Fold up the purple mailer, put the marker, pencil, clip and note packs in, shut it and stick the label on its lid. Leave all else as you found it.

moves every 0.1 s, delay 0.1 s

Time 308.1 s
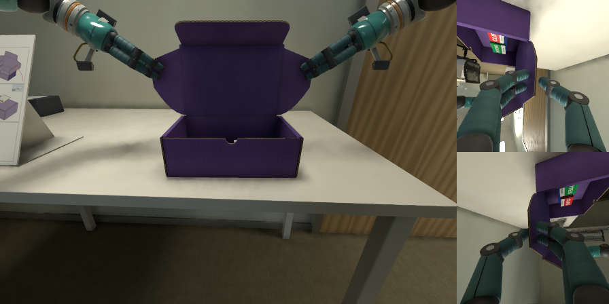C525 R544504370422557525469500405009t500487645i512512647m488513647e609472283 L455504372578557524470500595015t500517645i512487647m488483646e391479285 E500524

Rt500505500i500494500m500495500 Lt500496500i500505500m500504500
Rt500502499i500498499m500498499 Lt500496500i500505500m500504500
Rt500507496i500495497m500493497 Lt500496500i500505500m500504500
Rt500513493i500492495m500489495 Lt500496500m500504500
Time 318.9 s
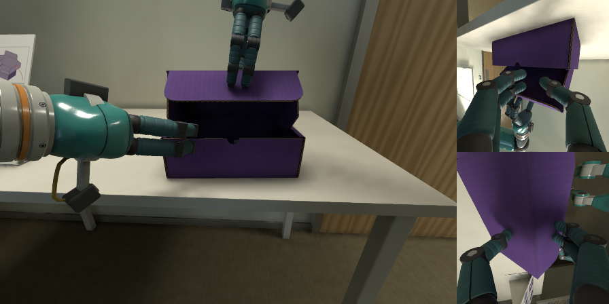C525 R502507341484598489500488401064t500459645i512541646m488539646e568467302 L480525318555532577418500558021t500519645i512481647m488482646e397540229 E500524

R500510495513498500500i500494500
R500508497511500500500t500505500i500493500m500495500 L504501500e516509494
R500506499508500500500t500505500i500493500m500495500 L510502499500499500500e545523482
R501505500506500500500t500505500m500495500 L514502498500498500500e573530471
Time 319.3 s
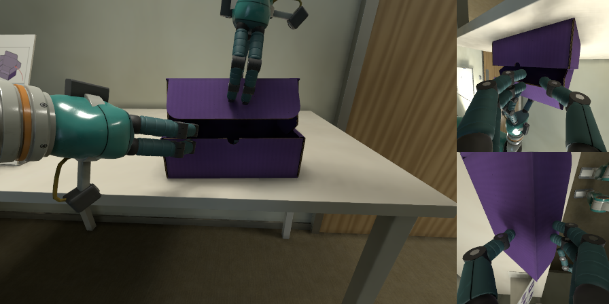C525 R502511340484598508502508400057t500463645i512538646m488536646e575470300 L480525318555532577418500558021t500519645i512481647m488482646e400542228 E500524

R501505500505500500500t500506499i500494499 L515502498500497500500e588525467
R501506499506500500500i500494499m500496499 L514502502499498500500e581513476
R500506500507500500500t500506499m500496499 L513501507e569503487
R500505501506500500500 L509500506e543499494
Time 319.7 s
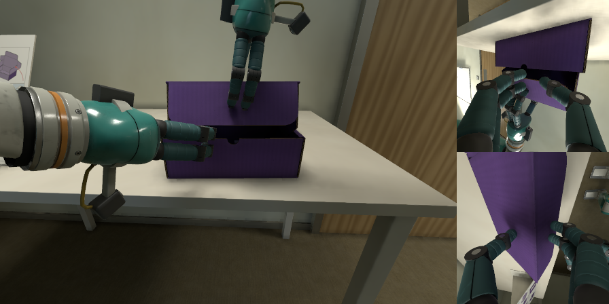C525 R502513339484597517502517402052t500465645i512535646m488533646e578471300 L486526318553532579417501555021t500519645i512481647m488482646e433552216 E500524

R501505501505500500500 Le517499498
Ri500495500m500496500
hold
hold
